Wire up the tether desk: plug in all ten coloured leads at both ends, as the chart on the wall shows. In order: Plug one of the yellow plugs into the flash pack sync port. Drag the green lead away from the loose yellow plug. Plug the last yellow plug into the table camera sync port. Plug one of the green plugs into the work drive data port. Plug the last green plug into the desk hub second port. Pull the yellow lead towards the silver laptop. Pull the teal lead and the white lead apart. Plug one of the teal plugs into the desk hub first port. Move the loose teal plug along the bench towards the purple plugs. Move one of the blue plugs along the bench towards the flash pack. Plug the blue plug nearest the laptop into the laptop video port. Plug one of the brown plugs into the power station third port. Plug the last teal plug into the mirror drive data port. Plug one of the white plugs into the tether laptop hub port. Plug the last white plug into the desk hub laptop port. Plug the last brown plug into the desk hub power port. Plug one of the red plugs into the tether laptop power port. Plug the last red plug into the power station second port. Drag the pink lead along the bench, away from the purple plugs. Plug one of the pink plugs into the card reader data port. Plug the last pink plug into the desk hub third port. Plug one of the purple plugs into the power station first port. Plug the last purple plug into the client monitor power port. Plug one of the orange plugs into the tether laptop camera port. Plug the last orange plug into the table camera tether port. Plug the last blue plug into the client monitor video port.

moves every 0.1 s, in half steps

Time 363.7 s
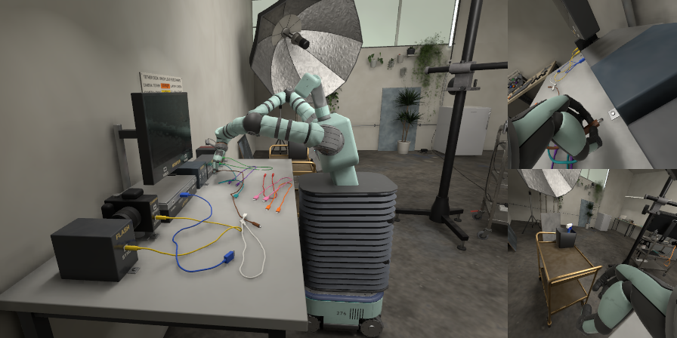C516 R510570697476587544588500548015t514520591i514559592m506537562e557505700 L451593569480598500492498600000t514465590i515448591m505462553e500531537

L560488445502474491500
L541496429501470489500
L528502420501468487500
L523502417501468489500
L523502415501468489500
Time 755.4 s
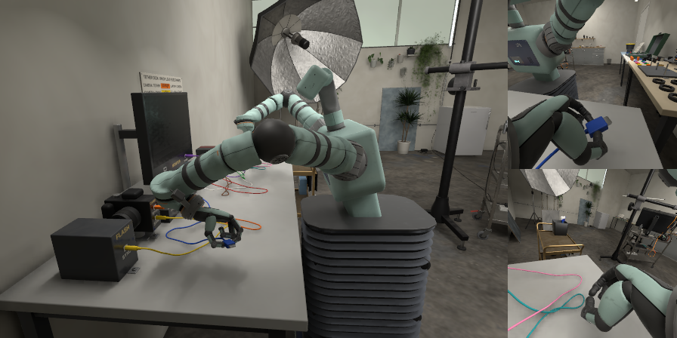C516 R496571608475587543587500550000t514532590i515548592m505536562e543509614 L483585393530573439410499456008t516475591i515447592m506463553e510523393

L487470551500536500500
L488474555500536500500
L488478555502536499500
L485480554502536499500
L485480554502536499500
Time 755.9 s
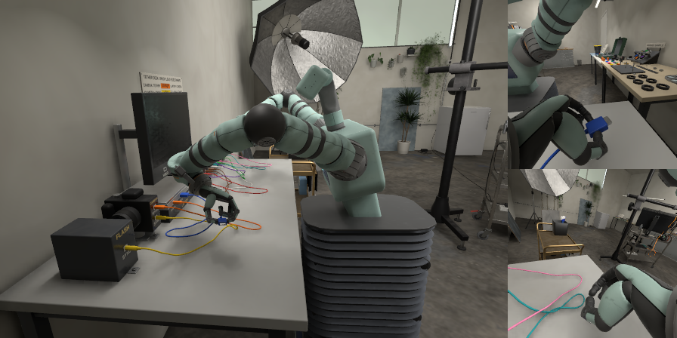C516 R496571608475587543587500550000t514532590i515548592m505536562e543509614 L477579408506574433401500490008t516475591i515447592m506462553e506516402

L485480554502534499500
L485478554502534499500
L485478554502536501500
L487480553502536501500
L487480551502536499500e488490539
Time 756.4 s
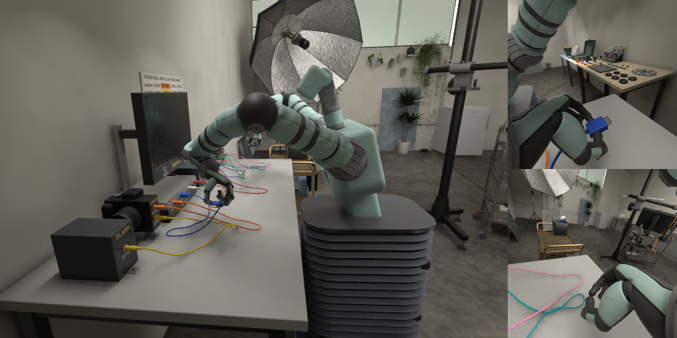C516 R496571608475587543587500550000t514532590i515548592m505536562e543509614 L472574423483575436403499524008t516475591i515447592m506462553e503510413

L485480552502536499500
L485480552502536499500
L485478552502536499500
L485478552502536499500
L487480551502538499500
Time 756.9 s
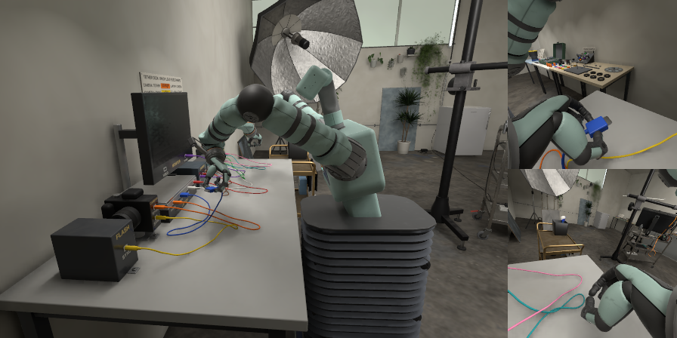C516 R496571608475587543587500550000t514532590i515548592m505536562e543509614 L467569438463576446418500557008t516475591i515447592m506462553e502506424

L486480549502536499500
L484480550502536499500
L482480550502536499500
L484480550502536499500
L484480550500536500500
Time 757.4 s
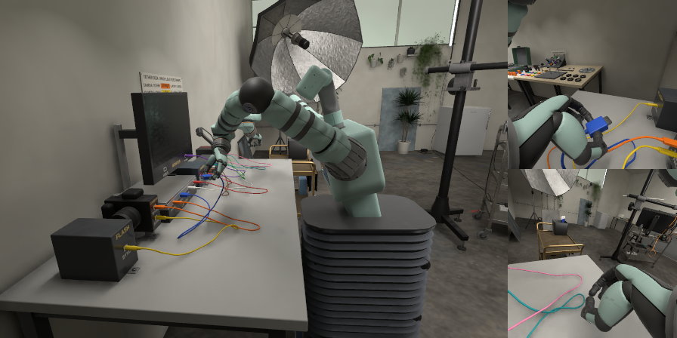C516 R496571608475587543587500550000t514532590i515548592m505536562e543509614 L462564454448577463442500582008t516475591i515447592m506462553e503501432

L482480548500538500500
L480482547502538499500
L473484545502536499500
L465486540502536499500
L459494532502536499500e487516499
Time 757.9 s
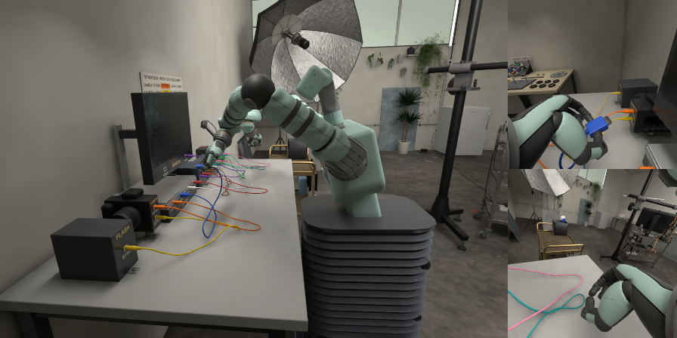C516 R496571608475587543587500550000t514532590i515548592m505536562e543509614 L454560468439578484474500597008t516475591i515447592m506462553e504500438

L452500521502538499500
L443504511500538500500
L439508504500536500500
L444510501502526499500t501477485i505523483m500500499
L454508500502516499500
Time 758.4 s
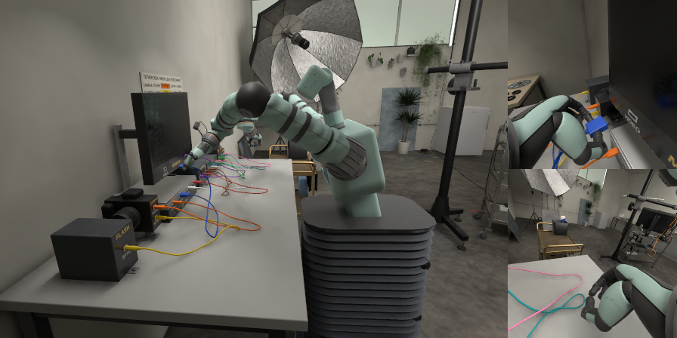C516 R496571608475587543587500550000t514532590i515548592m505536562e543509614 L438562473439579504506500600008t516475591i515447592m506462553e500505434

L471504500501508502500
L487502497501504502500
L495500497
hold
hold
hold
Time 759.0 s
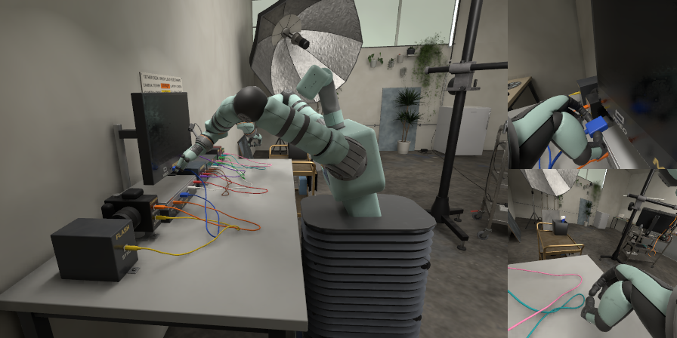C516 R496571608475587543587500550000t514532590i515548592m505536562e543509615 L433563474439579507511500599008t516475591i515447592m506463552e499507434

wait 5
L501496496
hold
L501498498
hold
hold
L496500499498502501500
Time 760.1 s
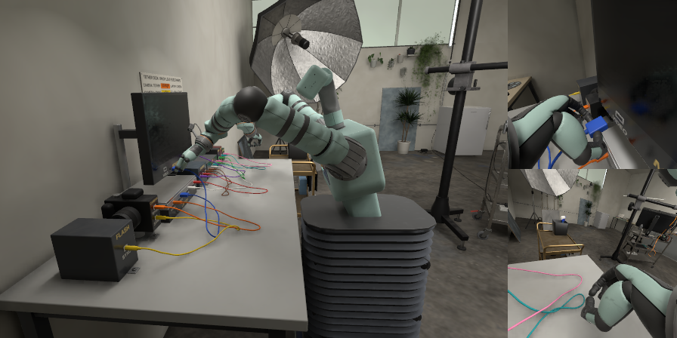C516 R496571608475587543587500550000t514532590i515548592m505536562e543509615 L433563473439579507511500599008t516475591i515447592m506463552e499507434

L489502499
L487502499498502499500
L487502499498504499500
L491500498
L496498499
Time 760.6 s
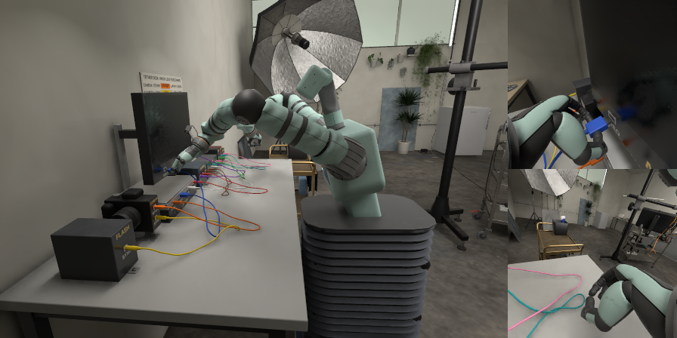C516 R496571608475587543587500550000t514532590i515548592m505536562e543509615 L429565474439579506513502599008t516475591i515447592m506463552e498509435

L496496499
L494496500
L492496500500498500500
L492496500502496501500
L494496500502496501500
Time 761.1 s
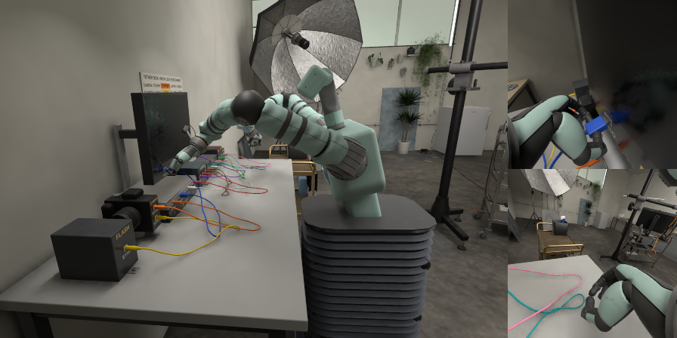C516 R497571608475587543587500550000t514532590i515548592m505536562e543509614 L428565474439579506511501599007t515475591i515447592m506463552e497510437

hold
hold
L496494499
L496490499
L494490500500498500500
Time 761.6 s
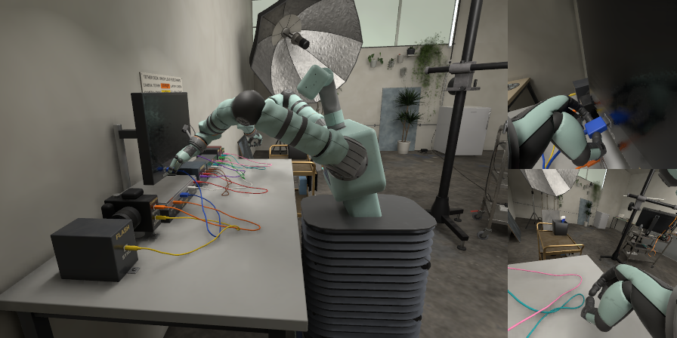C516 R497571608475587543587500550000t514532590i515548592m505536562e543509614 L428564474439579506510501599007t514475591i515447592m506463552e497510437

L490492501
L490496501502498499500
L490496501502498499500
L488496501501498502500
L486498504501498502500
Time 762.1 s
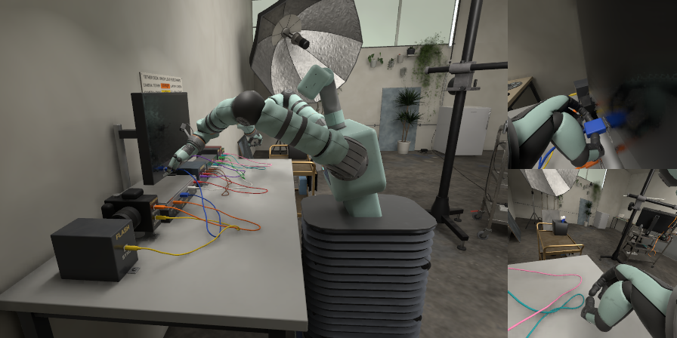C516 R497571608475587543587500550000t514532590i515548592m505536562e543509614 L426563474439579504507500600007t511475590i515447593m506463552e497510438

L486498504t505478486i506524481
L490496503500500500500
L490496503t506478486i506524482
hold
hold
L494498502t503488495i503514493
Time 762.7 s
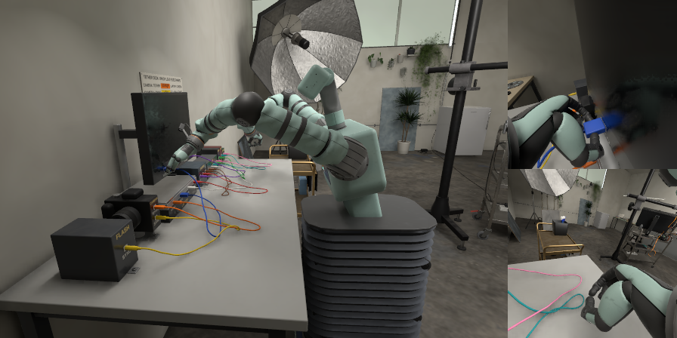C516 R497570608475587543587500550000t514532590i515548592m505536562e543509614 L426563474439579504506500600007t511474590i514446593m506463552e496511440

L496496501t499500500i500501500
L498496501t500501500i500499500
L502498499t500502500i499499500
L504498499t500503500i499499499
L506494498t500504500i500498499
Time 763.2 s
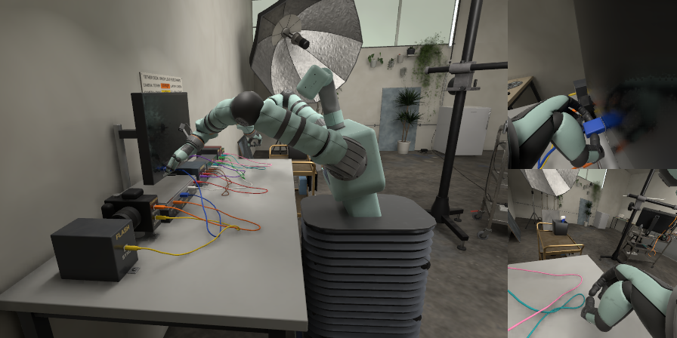C516 R496571608475587543587500550000t514532590i515548592m505536562e543509614 L426563474439579504507500600010t511476590i514444593m506462552e497510439

L514488498t501506500i500494499m500501504
L522480496t502503501m500501505
L536464494t503502500i500498499m500500506
L550456493t502500500m500500505
L558476493m500500505
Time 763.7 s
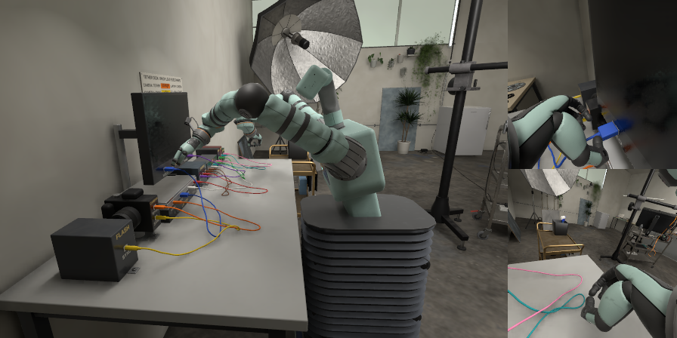C516 R496571608475587543587500550000t514532590i515548592m505536562e543509615 L433557474438579504507500600017t513481590i514439591m506463559e501504436

L558504493
L544518494
L526522495t501500500
L514514496
hold
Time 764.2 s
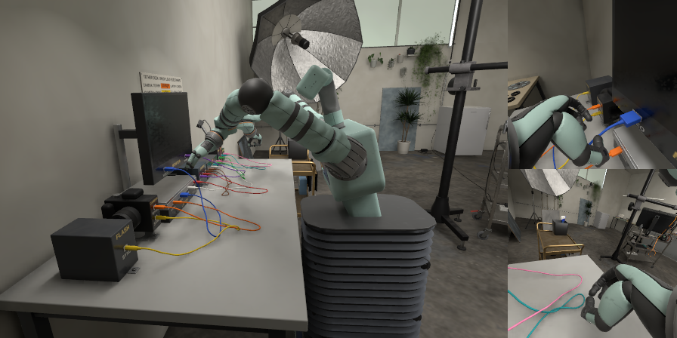C516 R496571608475587543587500550000t514532590i515548592m505536562e543509614 L443560473439579504507500600017t514481590i514440591m506463562e502502432

hold
hold
L523492494
L546488488e509492481
L569482479
L586476475
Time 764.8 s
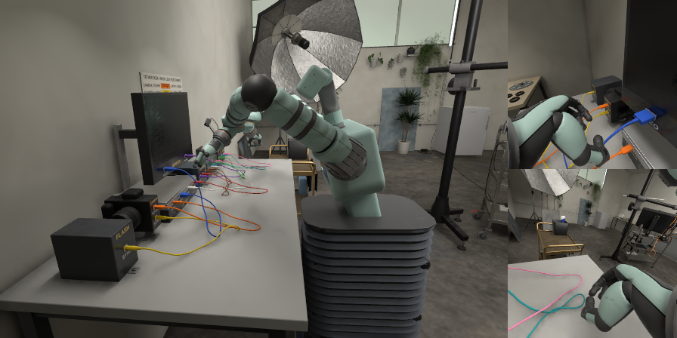C516 R496571608475587543587500550000t514532590i515548592m505536562e543509615 L452558470439579504507500600017t514481590i514440591m506463562e505499428

L597474474
L595476475
L575480480
L552486486
L529492492
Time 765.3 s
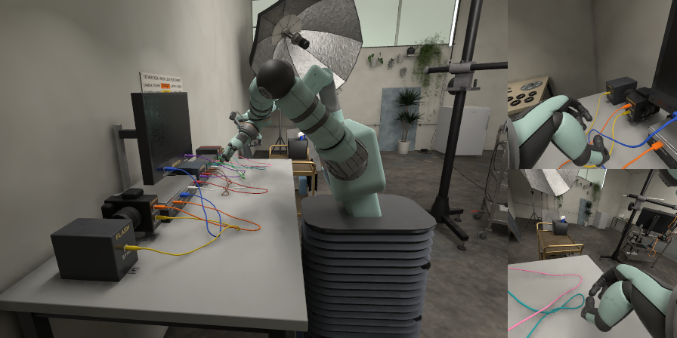C516 R496571608475587543587500550000t514532590i515548592m505536562e543509614 L473553465438579505507500600017t514481590i514440591m506463562e514492420

hold
hold
hold
hold
hold
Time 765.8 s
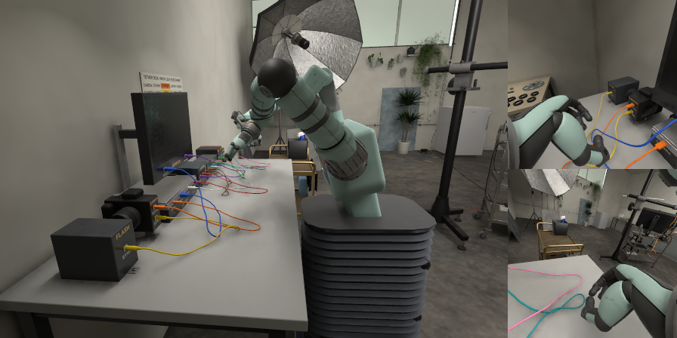C516 R496571608475587543587500550000t514532590i515548592m505536562e543509614 L474553464439579504507500600017t514481590i514440591m506463562e514492420

hold
L501498498
hold
hold
hold
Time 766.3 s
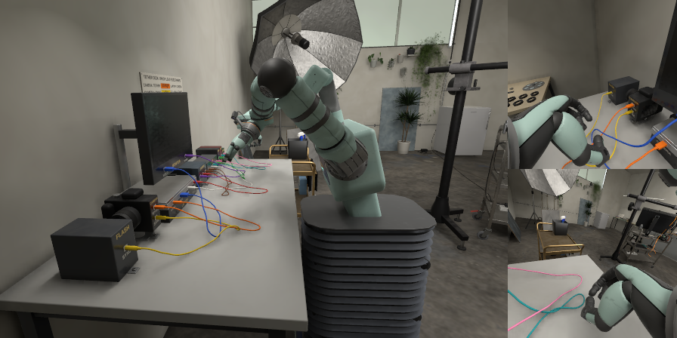C516 R496571608475587543587500550000t514532590i515548592m505536562e543509614 L474553464439579504507500600017t514481590i514440591m506463562e514492420

done
